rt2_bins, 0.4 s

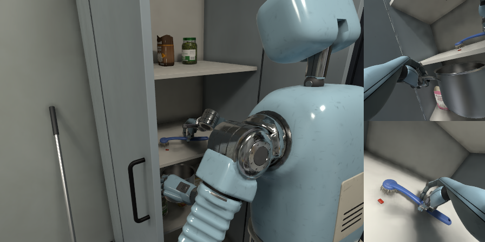R 640 -15 925, 18 13 -98, 95 -28 14, 0, tips 20 72 128, 27 106 127, 5 65 95, -12 104 123, -28 130 106. L 424 189 832, 55 -6 -83, -70 -58 -42, 0, tips 17 -85 123, 24 -97 126, 6 -93 126, -11 -94 122, -27 -113 107. Camera -234 456 1373, 84 -42 -34, -45 -89 -2

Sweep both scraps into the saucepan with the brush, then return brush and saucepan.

0 128 126 125 137 137 132 255 128 128 128 128 128 128 128 128 128 128 128 128 128 128 128 128 128 128 128 128 128 254 128 128 128 128 128 128 128 128 128 128 128 128 128 128 128
